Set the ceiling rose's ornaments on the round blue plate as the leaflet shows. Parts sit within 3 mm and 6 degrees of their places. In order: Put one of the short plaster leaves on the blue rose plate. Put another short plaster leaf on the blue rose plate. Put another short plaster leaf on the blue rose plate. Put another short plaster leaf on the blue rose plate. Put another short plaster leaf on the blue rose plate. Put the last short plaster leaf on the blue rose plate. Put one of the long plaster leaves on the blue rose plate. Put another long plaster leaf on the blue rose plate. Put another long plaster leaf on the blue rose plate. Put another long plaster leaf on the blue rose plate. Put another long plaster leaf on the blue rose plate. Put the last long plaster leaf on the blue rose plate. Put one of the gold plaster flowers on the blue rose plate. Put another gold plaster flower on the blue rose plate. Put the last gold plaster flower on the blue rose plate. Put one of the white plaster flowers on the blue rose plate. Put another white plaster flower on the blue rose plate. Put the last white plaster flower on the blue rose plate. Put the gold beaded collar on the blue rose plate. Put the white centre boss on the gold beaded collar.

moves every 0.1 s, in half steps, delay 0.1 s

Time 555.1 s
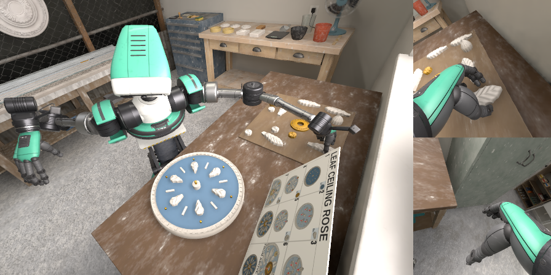C543 R354617350499600503512503401096t515488623i521606624m504607626r488607621l472604602e303618423 L622663394520597485439500421052t515487624i524420625m506420625r490460566l478461560e545620449

hold
L500502500
hold
Lt500494500i500506500m500506500
Lt500489500i500511500m500511500
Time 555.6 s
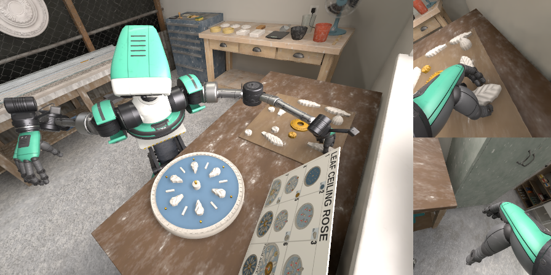C543 R354617350499600503512503401096t515488623i521606624m504607626r488607621l472604602e303618423 L622664394520597485440500420052t515487624i524420625m506420625r490460566l478461560e545620449

Lt500496500i500502501m500502500
Lt501488498i499503500m500504498r500500498l501499498
Lt502478494i499508498m499509496r500500497
Lt502473493i499512497m499513496r500500497l501500497
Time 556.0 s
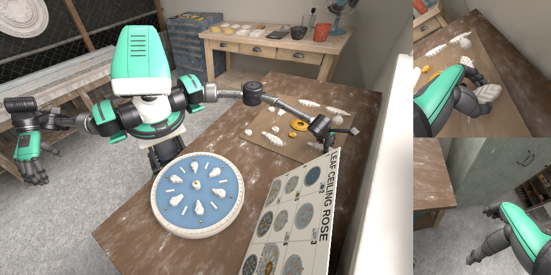C543 R354617350499600503512503401096t515488623i521606624m504607626r488607621l472604602e303618423 L622664394520597485440500420040t515480624i523425625m506424625r490460565l479461558e545620449

Lt502475493m500514496r500500497l500500498
Lt502474493i499514497m500516496r500500497l500500498
Lr500500497l500500498
Lr500500497l501499498
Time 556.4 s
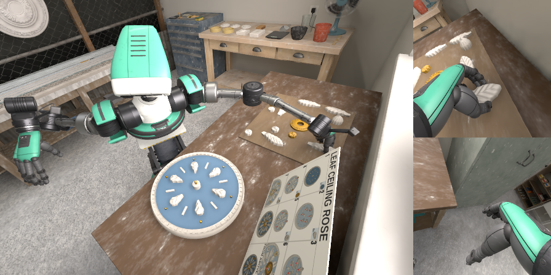C543 R354617350499600503512503401096t515488623i521606624m504607626r488607621l472604602e303618423 L622664394520597485440500420038t515479624i524427625m506425625r490460561l479460556e545620449

hold
Lt502472492r500499497l500499498
hold
hold
Lr500499499l500499498
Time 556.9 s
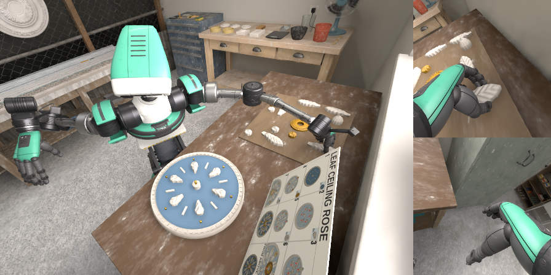C543 R354617350499600503512503401096t515488623i521606624m504607626r488607621l472604602e303618423 L622664394520597485440500420038t515479624i524427625m506425625r490459558l478459553e545620449

hold
hold
L497482499t501472492r499499499
L496464498498502501500
L483444497498506501500
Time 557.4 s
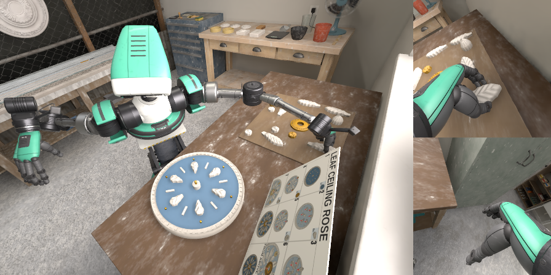C543 R354617350499600503512503401096t515488623i521606624m504607626r488607621l472604602e303618423 L621662394520597484440499420038t515479624i524427625m506425625r490458556l478458551e545620449

L464434493500514500500
L439444485500524500500
L420462481500532500500
L409482479500536500500
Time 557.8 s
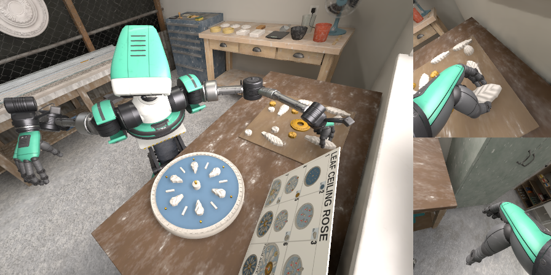C543 R354617350499600503512503401096t515488623i521606624m504607626r488607621l472604602e303618423 L609650391517597481427499431038t514479624i524427625m506425625r489458556l478458551e546616459

L405494477501538502500e502498549
L405500477501538502500
L405498477501536502500
L405502477501536502500
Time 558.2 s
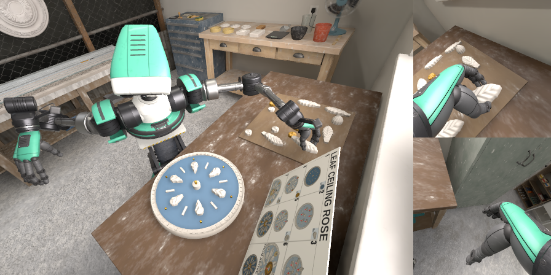C543 R354617350499600503512503401096t515488623i521606624m504607626r488607621l472604602e303617423 L591649386513597478413500451038t514479624i524427625m506425625r489458556l478458551e546616466

L405500477499538503500t504473492r500499500
L405500477499538503500
L405500477501538502500
L404500475501538502500e501496504
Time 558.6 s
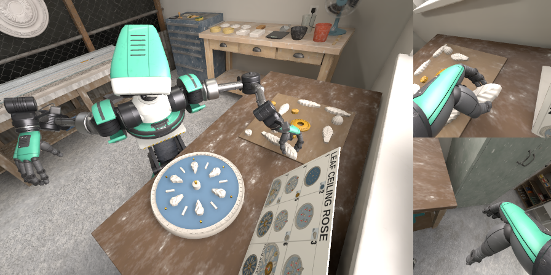C543 R354617350499600503512503401096t515488623i521606624m504607626r488607621l472604602e303617423 L571649381506597476403500476038t515479624i524427625m506425625r490457556l478458551e546617471

L404498475499538503500e500494500
L405500477499538503500e499496496
L407498476500538500500e499494488
L405498477500538500500e500492486
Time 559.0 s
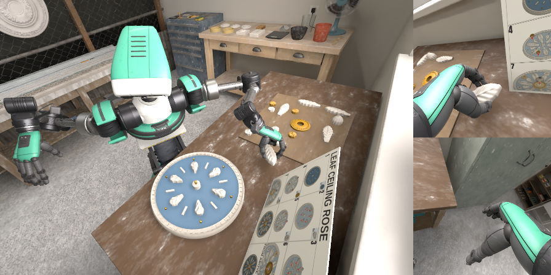C543 R354617350499600503512503401096t515488623i521606624m504607626r488607621l472604602e303618423 L550649376499597475400500504038t515479624i524427625m506425625r490457556l478458551e546617471

L405498477501536502500
L407500476501536502500
L406500474499538503500
L407498476498538501500
